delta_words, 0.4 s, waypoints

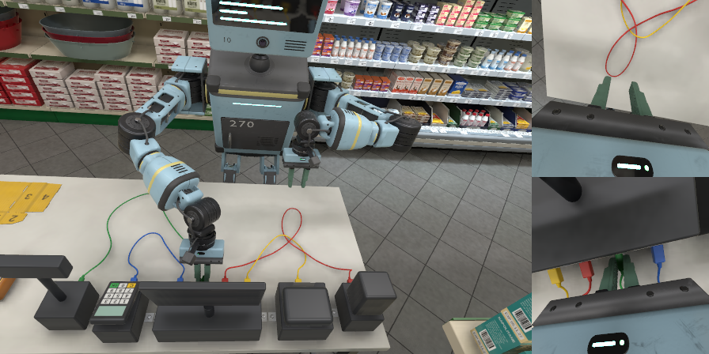R -106 754 368, 1 91 -40, -100 0 -3, 11. L 163 644 668, 1 98 -18, -100 0 -6, 34. Base. Camera 1665, 6 68 73, 100 -9 0

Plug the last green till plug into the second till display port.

R away 2 tipaway 0 open 23 L away 1
